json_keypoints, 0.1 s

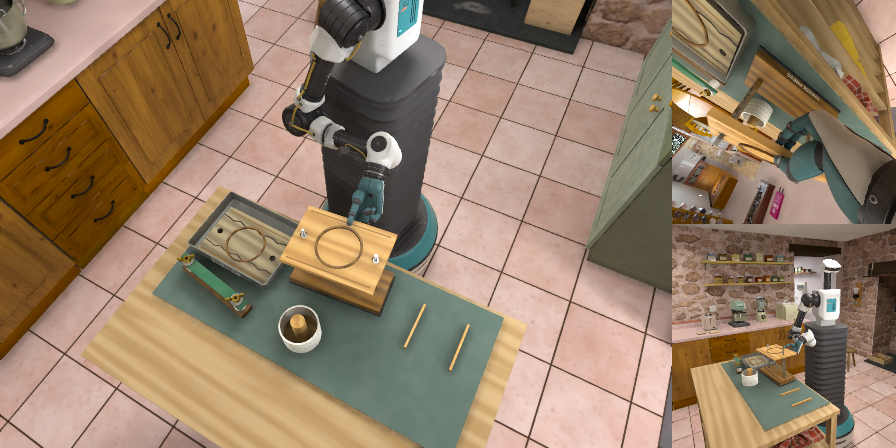R 279 -472 191, 33 -92 20, 14 -17 -98, 6, tips 15 36 123, 24 57 124, 7 59 124, -10 43 56, -22 42 51. Base. Camera 697 -902 1167, -39 36 -85, 73 68 -5
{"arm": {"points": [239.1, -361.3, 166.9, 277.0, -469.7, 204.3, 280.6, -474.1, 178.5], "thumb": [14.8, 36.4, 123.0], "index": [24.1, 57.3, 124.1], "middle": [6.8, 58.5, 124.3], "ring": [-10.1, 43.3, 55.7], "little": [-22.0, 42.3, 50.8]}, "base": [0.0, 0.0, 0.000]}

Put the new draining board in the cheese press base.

{"arm": {"points": [239.1, -361.4, 146.9, 277.4, -470.0, 182.0, 280.2, -473.5, 162.5], "thumb": [19.3, 69.8, 104.4], "index": [20.7, 44.2, 119.1], "middle": [5.6, 45.4, 119.1], "ring": [-10.2, 43.5, 55.6], "little": [-21.7, 42.3, 50.7]}}
